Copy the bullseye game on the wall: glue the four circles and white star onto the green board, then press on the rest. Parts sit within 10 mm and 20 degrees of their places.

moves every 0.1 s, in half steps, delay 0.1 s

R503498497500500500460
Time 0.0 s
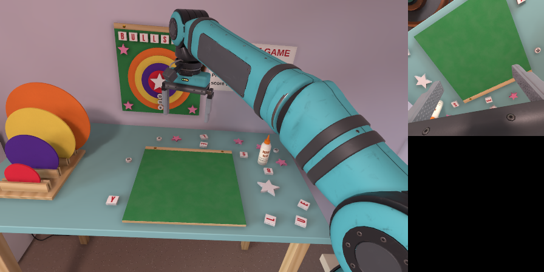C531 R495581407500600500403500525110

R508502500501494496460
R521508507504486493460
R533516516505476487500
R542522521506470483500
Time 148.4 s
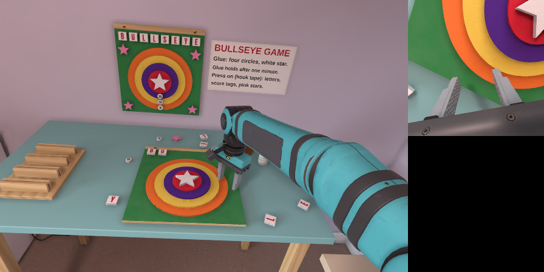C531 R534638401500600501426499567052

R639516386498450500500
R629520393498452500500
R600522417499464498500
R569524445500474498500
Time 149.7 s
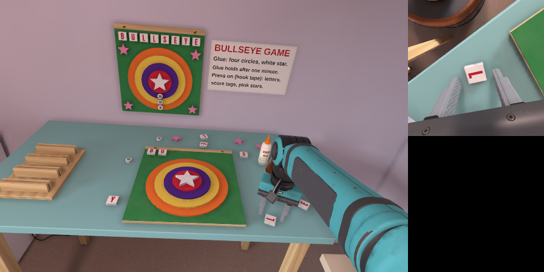C531 R563644378500600500407500536052

R500528498
R500518498
hold
hold
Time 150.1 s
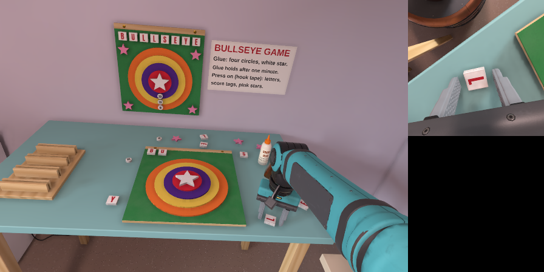C531 R564649377500600500406500535052

hold
R500498500500500498460
R500498500500500498460
R498498500500500500460
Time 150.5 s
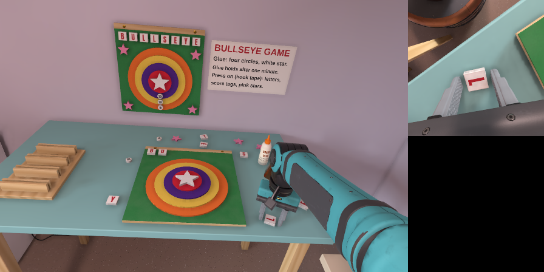C531 R564649377500600500406500535035

R499498498500500500490
R499498498500500500490
R500498498500500500490
hold
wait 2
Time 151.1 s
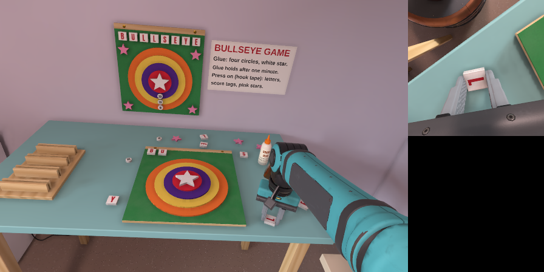C531 R564649377500600500406500535031

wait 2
R499482498
R493468502500502500500
R472452522500512500500
R445450548500522500500
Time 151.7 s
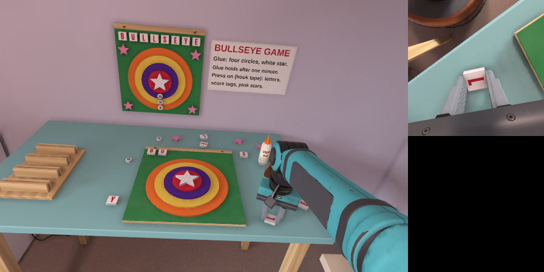C531 R563647377500600500406500535031

R413456580500536500500
R386466604500546500500
R371476617500552500500
R365484624500556500500
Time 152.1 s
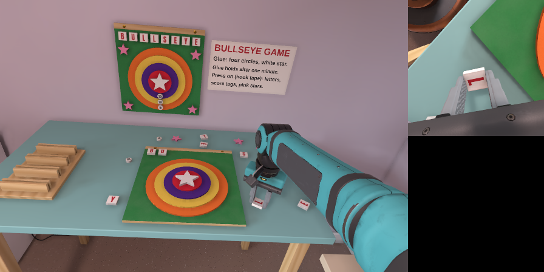C531 R552640388501600500414501551031

R363490623501556502500
R363494625501558502500
R361496625501556502500
R361498625501558502500
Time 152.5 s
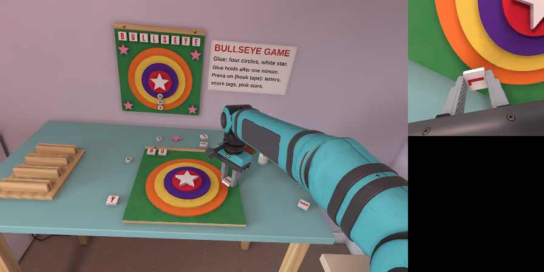C531 R530638409501600500434501575031

R361500625502556500500
R363504623502558500500
R365506624500556500500
R368512620500556502500
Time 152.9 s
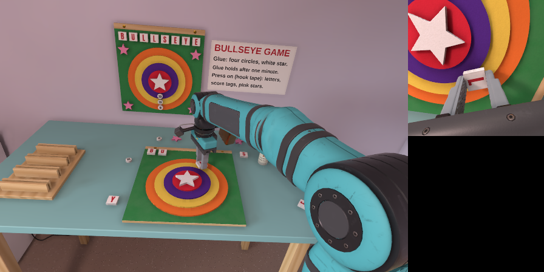C531 R507638429501600500462501592031

R381516609501550502500
R400522591501542502500
R433526562501528502500
R460530536501516502500
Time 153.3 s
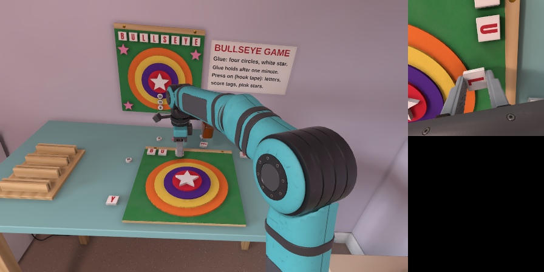C531 R486641448501600499490501600031

R485528513
R495520503
R500510498
R502504499
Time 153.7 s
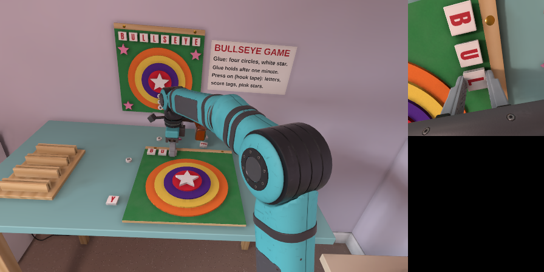C531 R481646453500600500497500600031

hold
hold
R502504499500500500510
hold
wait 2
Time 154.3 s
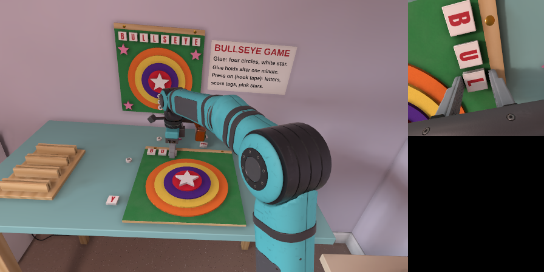C531 R481646453500600500498500600040

R501490496
R502476499
R512460509500498500511
R529448532500494500500
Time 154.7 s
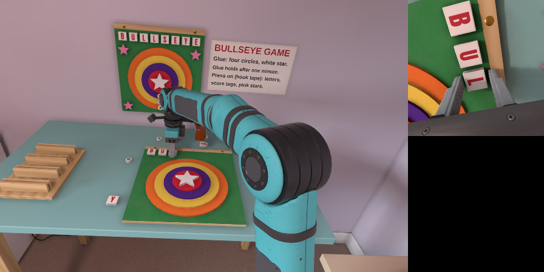C531 R481645453500600500498500600041

R553452562500486500500
R578466595500480500500
R597482618500474500500
R606496631500472500500
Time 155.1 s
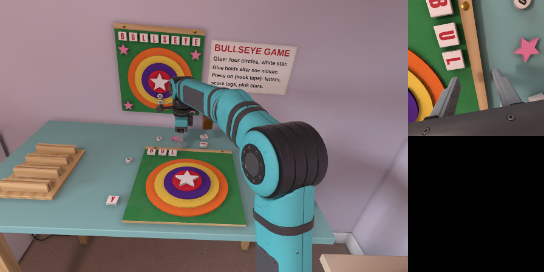C531 R490638464500600500490500599052

R606506631500472500500
R600516623500474498500
R585524601502480499500
R559528570502486499500
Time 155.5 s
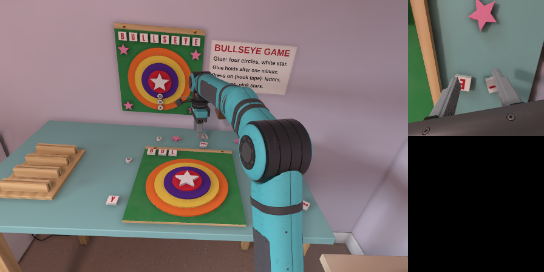C531 R507640485500600499474501597052

R534524537502492500500
R515514516
hold
hold
